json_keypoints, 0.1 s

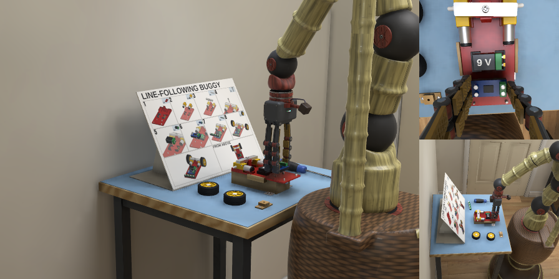R 321 -73 82, -1 -1 -100, -1 -100 1, 55. Camera -537 1262 534, 62 -75 -24, -77 -64 1
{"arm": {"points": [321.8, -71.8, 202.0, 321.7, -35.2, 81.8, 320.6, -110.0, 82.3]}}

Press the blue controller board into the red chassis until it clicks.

{"arm": {"points": [320.8, -72.5, 198.6, 320.8, -40.3, 78.4, 319.8, -105.9, 78.7]}}
